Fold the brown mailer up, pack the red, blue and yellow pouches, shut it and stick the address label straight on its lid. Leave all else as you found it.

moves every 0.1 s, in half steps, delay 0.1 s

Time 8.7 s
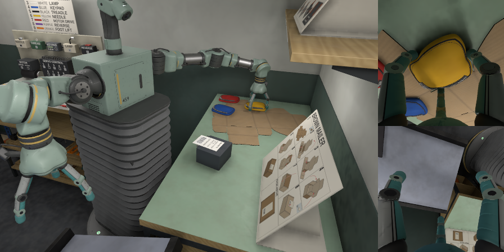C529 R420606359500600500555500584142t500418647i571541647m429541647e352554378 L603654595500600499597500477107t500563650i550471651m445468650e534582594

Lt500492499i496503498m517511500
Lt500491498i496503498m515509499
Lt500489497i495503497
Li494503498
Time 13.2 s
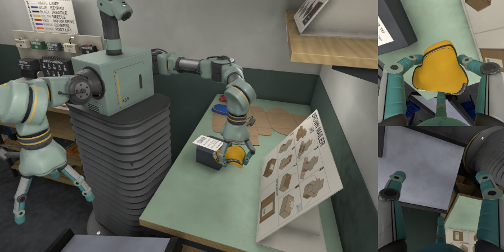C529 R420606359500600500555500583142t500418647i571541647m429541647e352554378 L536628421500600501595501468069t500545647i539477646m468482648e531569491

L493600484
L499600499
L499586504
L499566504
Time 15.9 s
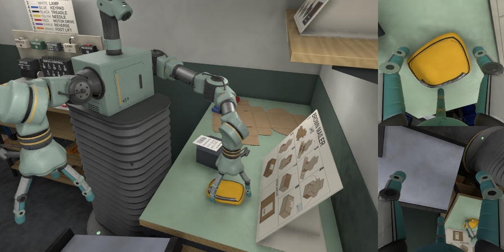C529 R420606359500600500555500584142t500418647i571541647m429541647e352554378 L534653415500600500595500468138t500577648i566462648m434461648e526585485

Li504498499m496498499
L499490504
L499456504
L499416504
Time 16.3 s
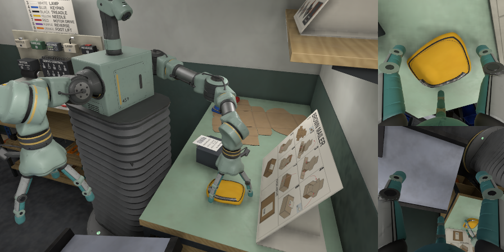C529 R420606359500600500555500584142t500418647i571541647m429541647e352554378 L534653415500600500595500468142t500582646i571459647m429459647e526585485

L500386506
L500378514e508432511
L504390547500502500500
L511410585500504500500
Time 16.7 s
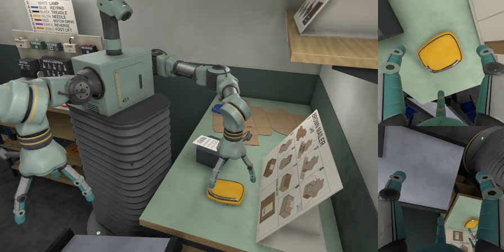C529 R420606359500600500555500584142t500418647i571541647m429541647e352554378 L534633417500600500595500467142t500582646i571459647m429459647e529573488

L518444626500506500500
L521472654500506503500
L521492668500506503500
L522496673501506501500
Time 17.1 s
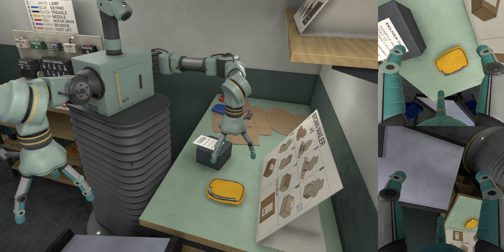C529 R420606359500600500555500584142t500418647i571541647m429541647e352554378 L538626440500600499593500464142t500582646i571459647m429459647e542568511

L523498671501508501500
L525500670501508501500
L530502670501508501500
L535502668501508501500
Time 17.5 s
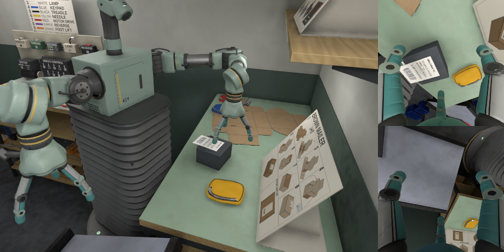C529 R420606359500600500555500583142t500418647i571541647m429541647e352555378 L541625466500600499592500461142t500582646i571459647m429459647e548568533

L540502668501508501500
L543504666501508501500
L547506664501508501500
L549506663501506499500
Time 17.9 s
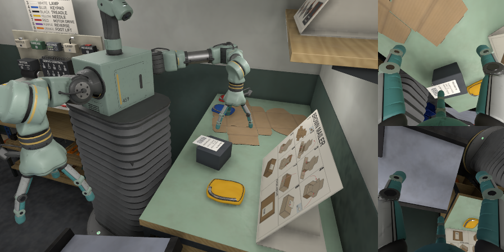C529 R420606359500600500555500584142t500418647i571541647m429541647e352555378 L550626497500600499590500456142t500582646i571459647m429459647e545568568

L545508664501506499500
L539510664501506499500
L526512660501508501500
L518516654501508501500
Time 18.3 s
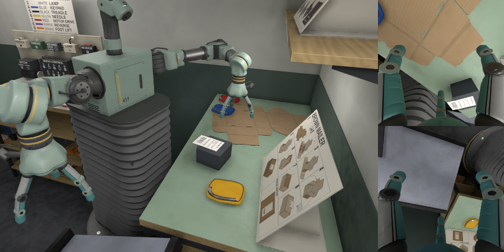C529 R420606359500600500555500584142t500418647i571541647m429541647e352555378 L557628525500600500588500452142t500582646i571459647m429459647e535570593

L505520644
L497522639501506499500
L487522634
L480524633501506499500
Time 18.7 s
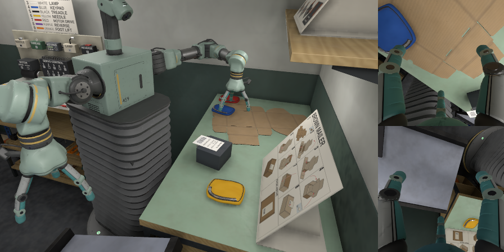C529 R420606359500600500555500584142t500418647i571541647m429541647e352555378 L557632547500600500586500449142t500582646i571459647m429459647e525573607

L475524631
L475526631500506500500
L475526631
L475524623500504500500
